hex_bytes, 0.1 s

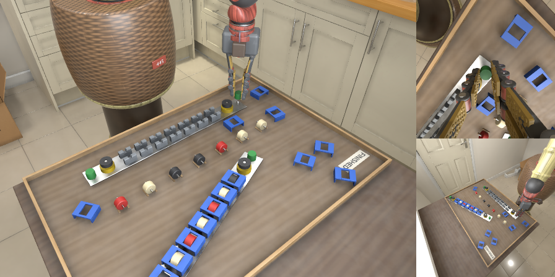R 76 534 793, 0 100 0, 98 0 -20, 19. Base. Camera 599, -1 67 74, 100 2 0

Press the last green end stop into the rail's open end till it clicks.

80080384E800800800FFF800800800
